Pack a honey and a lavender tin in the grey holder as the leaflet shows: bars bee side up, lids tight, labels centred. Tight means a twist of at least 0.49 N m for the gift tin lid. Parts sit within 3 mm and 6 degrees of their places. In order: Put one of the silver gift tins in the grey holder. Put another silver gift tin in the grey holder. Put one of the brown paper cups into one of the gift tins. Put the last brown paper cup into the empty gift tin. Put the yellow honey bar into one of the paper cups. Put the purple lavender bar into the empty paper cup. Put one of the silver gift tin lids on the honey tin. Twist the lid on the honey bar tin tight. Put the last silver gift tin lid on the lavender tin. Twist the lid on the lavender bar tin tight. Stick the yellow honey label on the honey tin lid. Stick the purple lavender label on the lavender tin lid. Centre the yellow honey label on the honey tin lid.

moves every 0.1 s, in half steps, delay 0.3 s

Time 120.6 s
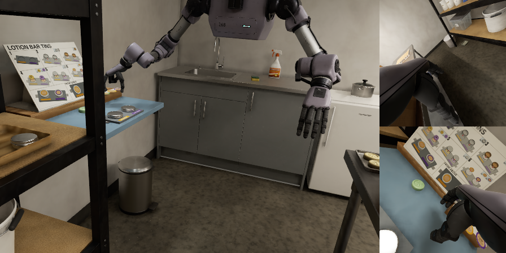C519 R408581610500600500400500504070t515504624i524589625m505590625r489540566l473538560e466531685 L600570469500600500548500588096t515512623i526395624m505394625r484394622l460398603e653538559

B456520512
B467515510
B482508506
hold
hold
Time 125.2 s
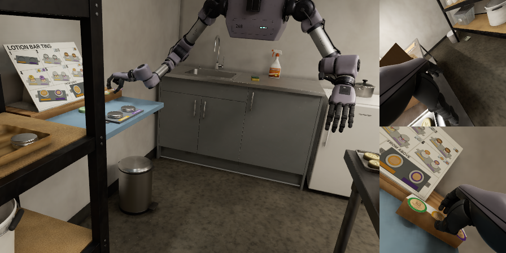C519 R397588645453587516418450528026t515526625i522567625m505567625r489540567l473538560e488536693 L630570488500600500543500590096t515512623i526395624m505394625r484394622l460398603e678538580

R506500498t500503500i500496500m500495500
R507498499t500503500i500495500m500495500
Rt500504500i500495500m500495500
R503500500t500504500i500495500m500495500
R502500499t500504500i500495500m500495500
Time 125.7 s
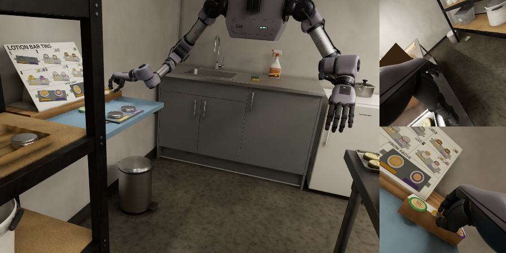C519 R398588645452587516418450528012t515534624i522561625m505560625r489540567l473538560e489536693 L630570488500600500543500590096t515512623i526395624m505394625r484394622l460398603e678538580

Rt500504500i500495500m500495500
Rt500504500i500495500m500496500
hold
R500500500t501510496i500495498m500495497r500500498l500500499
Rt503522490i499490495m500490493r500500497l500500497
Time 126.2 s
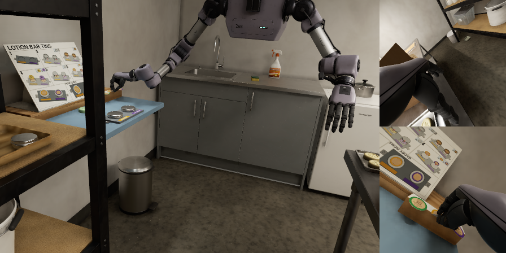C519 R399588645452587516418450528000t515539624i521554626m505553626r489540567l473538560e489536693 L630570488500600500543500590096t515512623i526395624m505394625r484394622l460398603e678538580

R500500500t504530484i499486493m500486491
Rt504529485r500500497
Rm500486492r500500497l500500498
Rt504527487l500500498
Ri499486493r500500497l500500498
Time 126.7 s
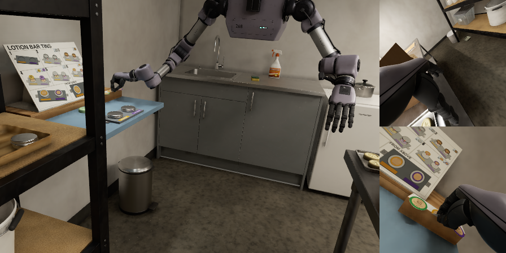C519 R399588645453587516418450528000t515542623i521551625m505552625r489540563l473538557e490536693 L630570488500600500543500590096t515512623i526395624m505394625r484394622l460398603e678538580

Rl500500498
Rr500501497l500501498
hold
R498476501r500501498l500501498
R496436501
R498420486501500502500t504529485i499487494r500501498l500501498
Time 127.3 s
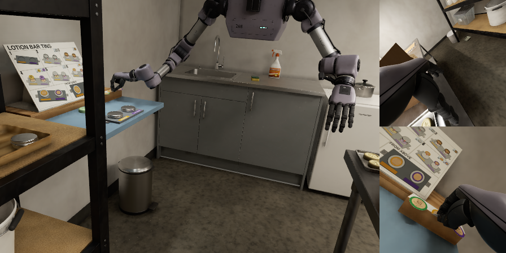C519 R399588645453587516418450528000t515542623i521551625m505551625r489540559l473538554e490536693 L630570488500600500543500590096t515512623i526395624m505394625r484394622l460398603e678538580

R510450460
R521490429
R529500404
R528498394
R530498390
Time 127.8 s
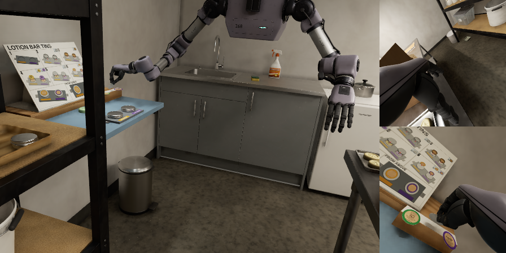C519 R400577640452587516418450528000t515540624i521550624m505549624r488542556l472540551e487536691 L630570488500600500543500590096t515512623i526395624m505394625r484394622l460398603e678538580

R530500390t504529486i499486494r500501500l500501500
R530502390
R530502393500498500500
R530504393500494500500
R530508393500490500500
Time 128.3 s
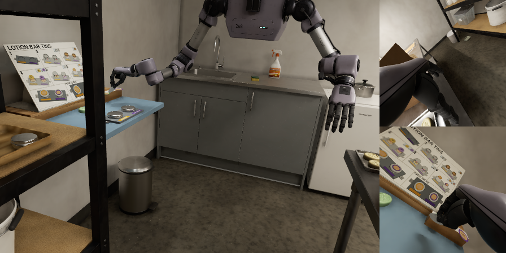C519 R406577614453587517418450528000t516540624i521550624m505549623r488542556l472540551e496548667 L630570488500600500543500590096t515512623i526395624m505394625r484394622l460398603e678538580

R530510393498490501500
R530510393498490501500
R530510393499490498500
R526510407499492498500
R520508425498494501500
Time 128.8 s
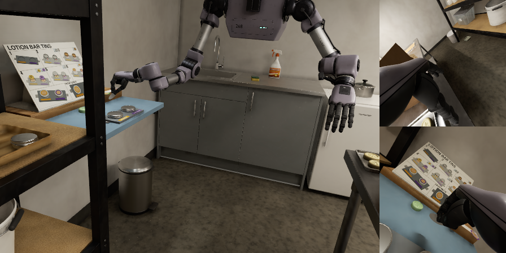C519 R415578583451586514417449523000t516540624i521550625m505549623r488543556l472540551e506551635 L630570488500600500543500590096t515512623i526395624m505394625r484394622l460398603e678538580

R514506449500494500500
R508502475i499485492m500489494
R502500493
hold
hold
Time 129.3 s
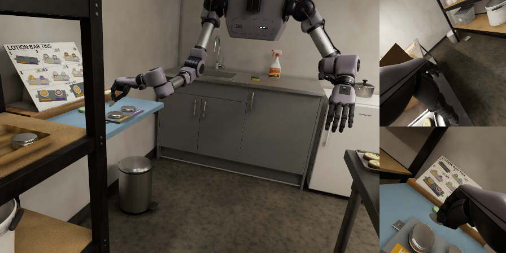C519 R421580562451586511415450518000t516540624i521550625m505549623r488543556l472540551e509547622 L630570488500600500543500590096t515512623i526395624m505394625r484394622l460398603e678538580

R500500500
hold
R498508501499498498500
R494524502498498494500
R494532502498498488500
R496526501496498483500
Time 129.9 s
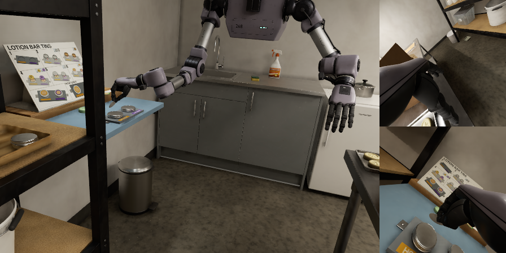C519 R421580562451587511415450518000t516540624i521550624m505549624r488543556l472540551e509547622 L630570488500600500543500590096t515512623i526395624m505394625r484394622l460398603e678538580

R499520498495500475500
R502516499493500470500
R502512499494500465500
R500512500493500464500
R497512497493500464500
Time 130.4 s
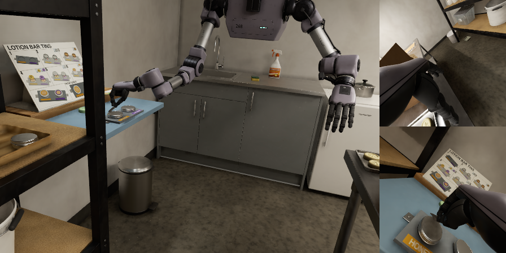C519 R420587562462592507409462518000t516540624i521550624m505548624r488543556l472540551e507546622 L630570488500600500543500590096t515512623i526395624m505394625r484394622l460398603e678538580

R494512500493500461500
R494510500494500465500
R494506500496500474500
R498504501497500484500
R498502501498500491500
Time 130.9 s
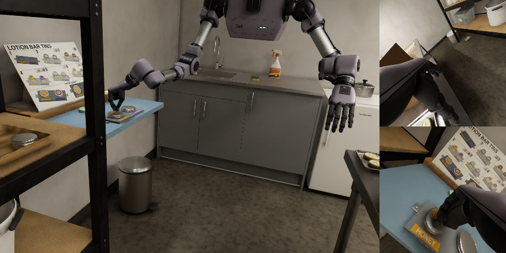C519 R421591562498600500402498519000t516540624i521550624m505548624r488543556l472540551e498542620 L630570488500600500543500590096t515512623i526395624m505394625r484394622l460398603e678538580

hold
hold
hold
R500502500
hold
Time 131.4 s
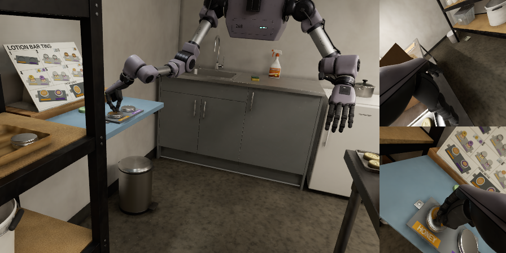C519 R421592562508600498402508519000t516540624i521550624m505548624r488543556l472540551e496540619 L630570488500600500543500590096t515512623i526395624m505394625r484394622l460398603e678538580

R500504500
R500504500
R500506500
hold
R500500500
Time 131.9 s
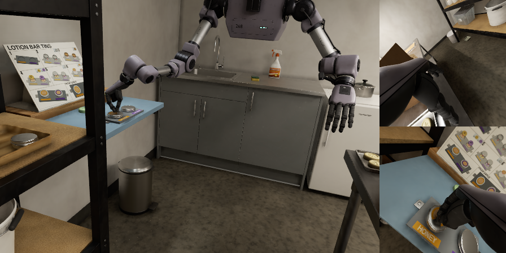C519 R421592562508600498402508519000t516540624i521550624m505548624r488543556l472540551e496540619 L630570488500600500543500590096t515512623i526395624m505394625r484394622l460398603e678538580

hold
hold
hold
hold
Rm500490495
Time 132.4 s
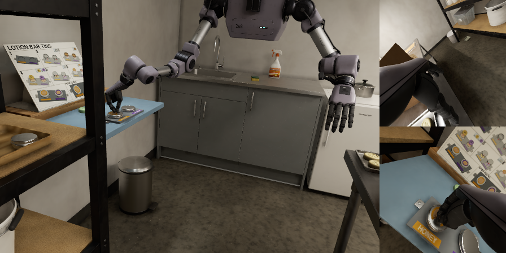C519 R421593562508600498402508519000t516540624i521550624m505549624r488543556l472540551e496540619 L630570488500600500543500590096t515512623i526395624m505394625r484394622l460398603e678538580

hold
hold
R499502498
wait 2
Rt503526488i499487494m500491495
Rt501512496i499494498m500496498
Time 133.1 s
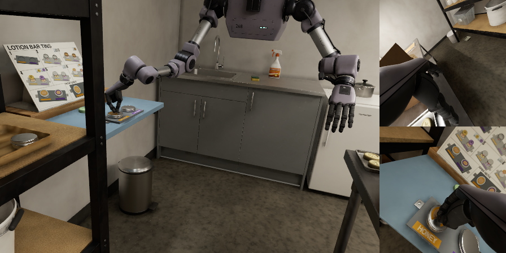C519 R421593562508600498402508519000t515540624i521550624m505548624r488543556l472540551e496540619 L630570488500600500543500590096t515512623i526395624m505394625r484394622l460398603e678538580

Rt500499500i500501500m500500501
Rm500501500
hold
Rt500499500i500501500m500501499
Rt500498500i500502500m500502500
Rt500494500i501507500m500507500r500499501l500499501
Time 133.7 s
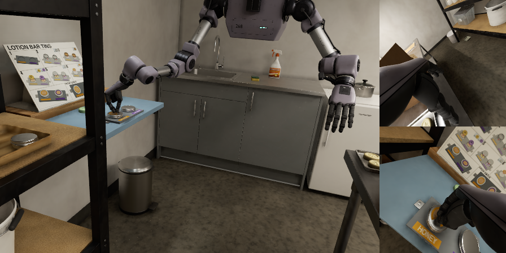C519 R421593562508600498402508519000t515538625i521551624m505549625r488543556l472540551e496540619 L630570488500600500543500590096t515512623i526395624m505394625r484394622l460398603e678538580

Rt500492500i501508501m500510501r500499505l500499504
Rt500492500i501507501m500509501r500497507l501497506
R500500500i500504501r500498507l501498506
Rr500499505
Ri500502500r500500503l500500502
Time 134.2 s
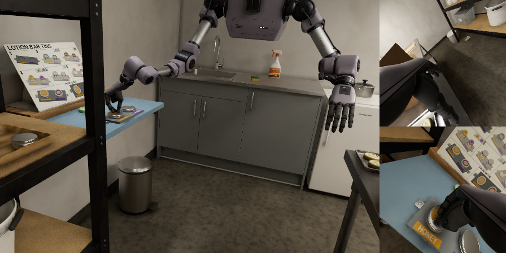C519 R421593562508600498402508519011t515532624i521558625m505558625r488542559l472539553e496540619 L630570488500600500543500590096t515512623i526395624m505394625r484394622l460398603e678538580

Rr500500502
Rt499500500i500503501l500500501
Rt500502499i500501500m500499499
Rt500507499i500498500m500497499r500500499l500500499
Rt501510498i500496499m500496499r500500497l500500497
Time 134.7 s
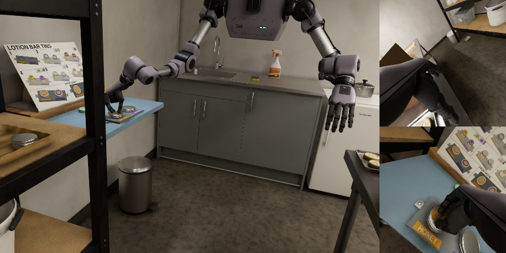C519 R421593562508600498402508519017t515529624i522560625m505561625r489540565l473538559e496540619 L630570488500600500543500590096t515512623i526395624m505394625r484394622l460398603e678538580

Rt501510498i500495499m500497499
Rt499498500i500497499r500500497l500500498
Rt496478502
hold
Rt496479501
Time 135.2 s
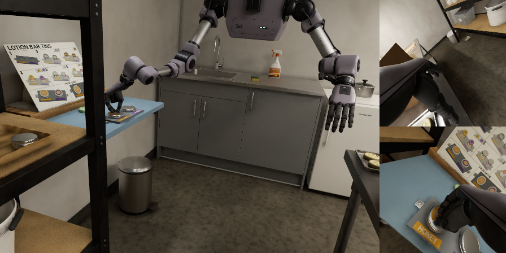C519 R421593562508600498402508519005t516538623i521558624m505557624r489540563l473538557e496540619 L630570488500600500543500590096t515512623i526395624m505394625r484394622l460398603e678538580

hold
hold
hold
hold
hold
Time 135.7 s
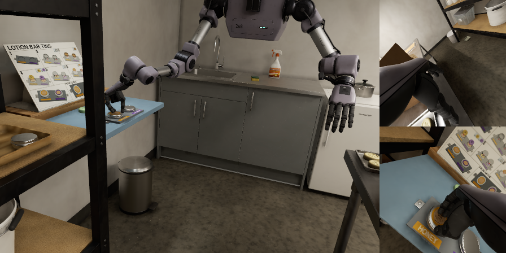C519 R421593562508600498402508519028t511513625i521556624m505557624r489540562l473538556e496540619 L630570488500600500543500590096t515512623i526395624m505394625r484394622l460398603e678538580

hold
R503490500t502508500i501506501m500506501r500500504l500500504
R504478499t504515500i501511502m500511502
R503462500l500500503
R501448510500502500500
R497446542502502506500i500502500
R494454573505504512500
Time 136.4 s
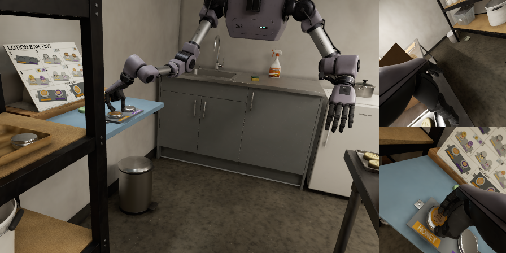C519 R421590561508600498402508519028t513521625i522564625m505564625r489540565l473538559e496541620 L630570488500600500543500590096t515512623i526395624m505394625r484394622l460398603e678538580

R494474597506504516500
R491492607506504519500
R492502611506504519500
R492502614506504519500
R492500611506504519500
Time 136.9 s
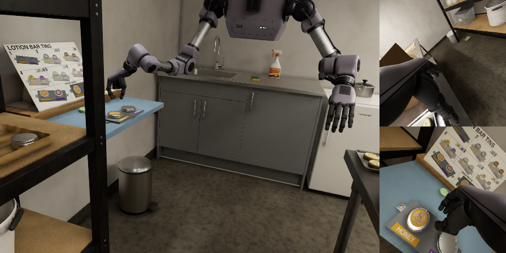C519 R420579577499600501402498522026t515526625i522567626m505568626r489540566l473538560e496547638 L630570488500600500543500590096t515512623i526395624m505394625r484394622l460398603e678538580

R493500609506504519500
R494502610506506519500
R491502610506506519500
R491502610506504519500
R491500610506504519500
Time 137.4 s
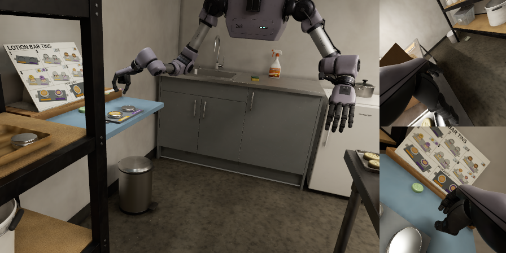C519 R418579607481598506405480525026t515526625i522567626m505568626r489540566l473538560e495547670 L630570488500600500543500590096t515512623i526395624m505394625r484394622l460398603e678538580

R492502611506504519500
R493502609506504519500
R493502609507506518500
R493500603506506516500
R494500579505504515500
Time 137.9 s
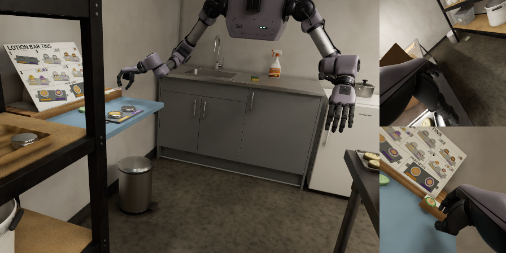C519 R415579634466593511411464527026t515526625i522567626m505568626r489540566l473538560e491536695 L630570488500600500543500590096t515512623i526395624m505394625r484394622l460398603e678538580

R494500552503502510500
R499502527
R500500513
hold
R500500500
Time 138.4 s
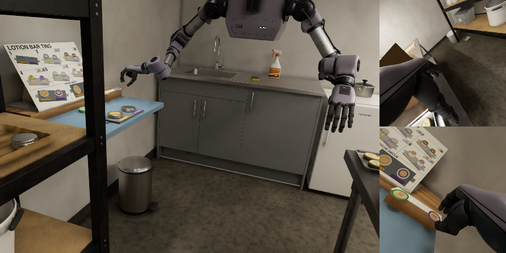C519 R413579657453587516418451528026t515526625i522567626m505568626r489540566l473538560e486518712 L630570488500600500543500590096t515512623i526395624m505394625r484394622l460398603e678538580

hold
hold
R490520498
R480540496
R483550496
R484546500
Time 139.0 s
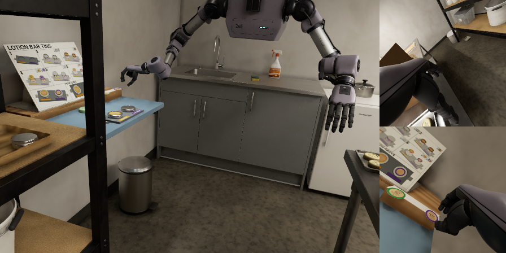C519 R413580659453587516418450528026t515526625i522567626m505568626r489540566l473538560e486518712 L630570488500600500543500590096t515512623i526395624m505394625r484394622l460398603e678538580

R481532506
R477516509
R471504512
R469500510
R477496507
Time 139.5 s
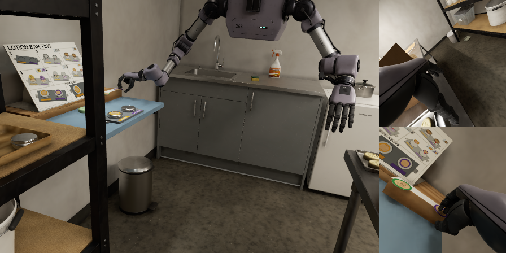C519 R408590659453587517418451528026t515526625i522567626m505568626r489540566l473538560e491527707 L630570488500600500543500590096t515512623i526395624m505394625r484394622l460398603e678538580

R485492505
R494490502
R500490500
R502492499
hold
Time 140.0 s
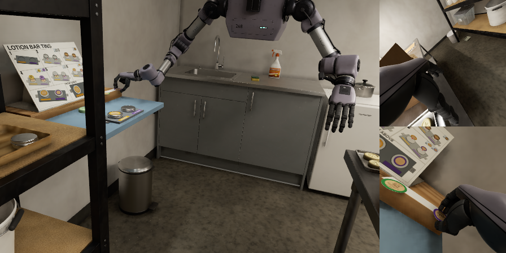C519 R402590661453587516418451528026t515526625i522567626m505568626r489540566l473538560e488525706 L630570488500600500543500590096t515512623i526395624m505394625r484394622l460398603e678538580

hold
hold
Rt500504500i500496500m500496500
R503500500t500506500i499494500m500494500
R506500498
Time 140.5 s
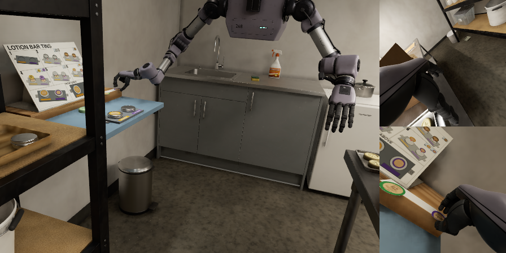C519 R402588661453587516418450528026t515526625i522567626m505568626r489540566l473538560e487524707 L630570488500600500543500590096t515512623i526395624m505394625r484394622l460398603e678538580

R507500499t500505500i499494500m500494500
R506498498t500505500i499494500m500494500
R506498498t500505500i499494500m500494500
R506498498t500505500i499493500m500494500
R504500499t500505500i499493500m500494500
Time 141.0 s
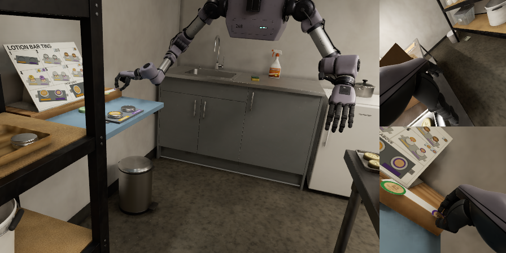C519 R403588661453587516418451529013t515533625i522560626m505560626r489540566l473538560e487524707 L630570488500600500543500590096t515512623i526395624m505394625r484394622l460398603e678538580

Rt500505500m500495500
Rt500506500
R500498500t501509497i499494498m500496498l500500499
Rt503520491i499488495m500491494r500500497l500500498
R500500500t504529485i499482492m500485491l500500497
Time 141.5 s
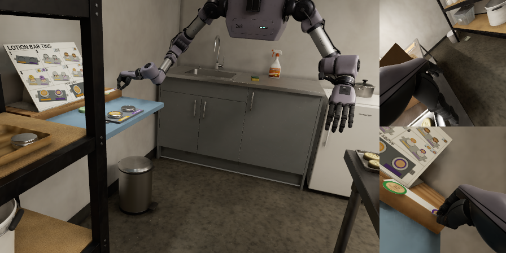C519 R404588660453587516418451528000t515539625i521552626m505553626r489540566l473538560e488524708 L630570488500600500543500590096t515512623i526395624m505394625r484394622l460398603e678538580

Rt504529485m500486491r500500497
Rt504530485i499482492m500486492r500500497l500500498
Rl500500498
Rr500500497l500500498
hold
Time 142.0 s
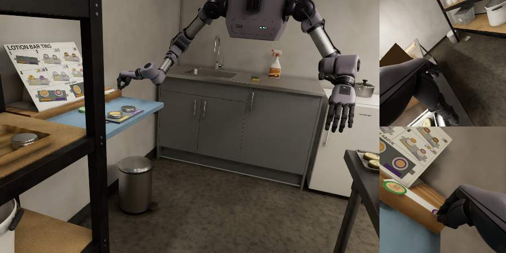C519 R404588660453587516418451528000t514541624i521551626m505551625r489540563l473538557e488524708 L630570488500600500543500590096t515512623i526395624m505394625r484394622l460398603e678538580

Rr500501497l500501498
hold
R500492500
R497456503r500501498l500501498
R497422497
R508426469
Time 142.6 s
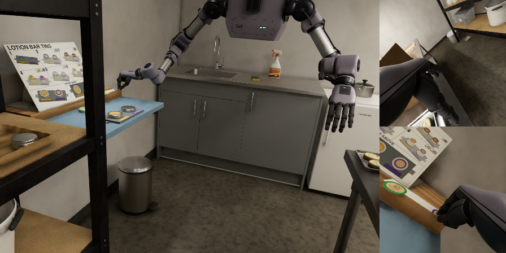C519 R404588660453587516418451529000t514541624i521550626m505551625r488541558l473538553e487524708 L630570488500600500543500590096t515512623i526395624m505394625r484394622l460398603e678538580

R521474445
R537500416r500501500l500501499
R541498400
R540498395
R541500391
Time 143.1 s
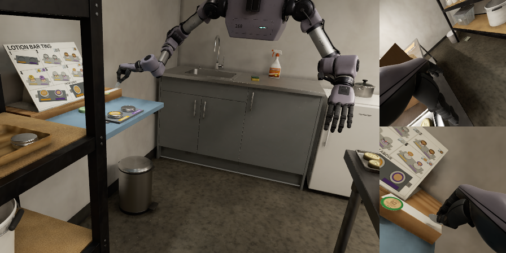C519 R407577653453587516418451528000t515539625i521549625m505549624r488542556l472539552e485524706 L630570488500600500543500590096t515512623i526395624m505394625r484394622l460398603e678538580

R541502394498498501500
R541504394498494501500
R541508394500492500500
R541510397500490500500
R540510395498488501500
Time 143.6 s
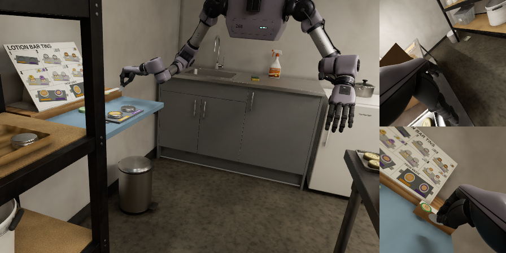C519 R417577625453587516418450528000t515539625i521549625m505549624r488543556l472540551e503549679 L630570488500600500543500590096t515512623i526395624m505394625r484394622l460398603e678538580

R539512398498488501500
R534510416500492500500
R525508437500494500500
R514506464
R505502485497496500500
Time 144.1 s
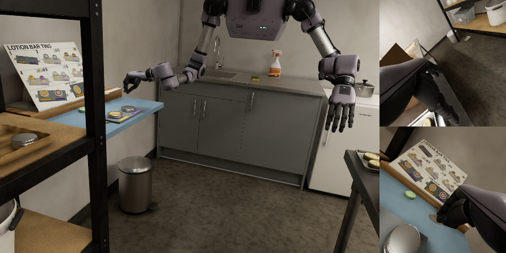C519 R428579597451587512416450520000t515539625i521549625m505549624r488543556l472540551e516555654 L630570488500600500543500590096t515512623i526395624m505394625r484394622l460398603e678538580

hold
R498500501500500500500
hold
R500500500
R501502502
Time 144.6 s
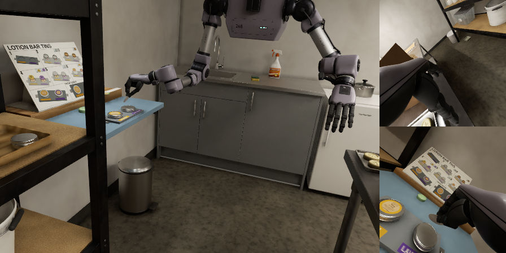C519 R430580590451587510415450518000t515539625i521549625m505549624r488543556l472540551e518556650 L630570488500600500543500590096t515512623i526395624m505394625r484394622l460398603e678538580

R495514504499502496500
R492528506498504491500
R493528504497504484500
R496524501495502478500t505531484
R499518498494500474500
